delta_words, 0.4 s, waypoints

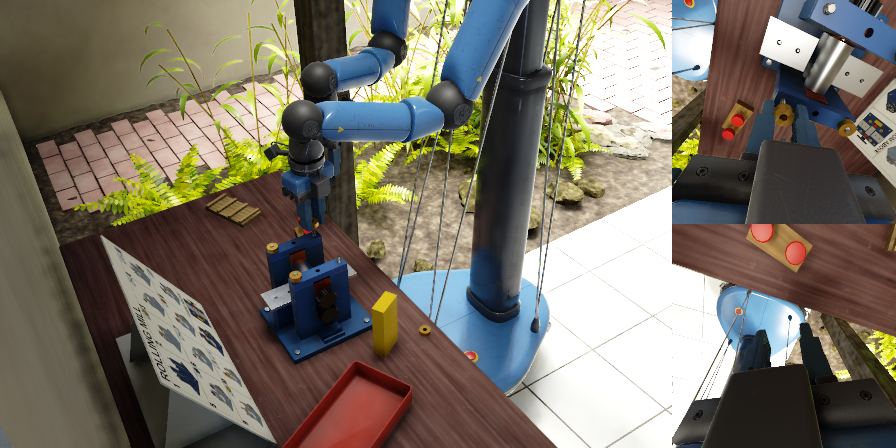R -78 813 1316, 0 100 0, -86 0 52, 35. L -101 778 1066, -1 100 1, -74 0 -67, 23. Base. Camera 1778, -4 60 80, 100 7 0

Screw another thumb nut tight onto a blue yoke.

R right 0 L down 7 away 2 ccw 33 close 6
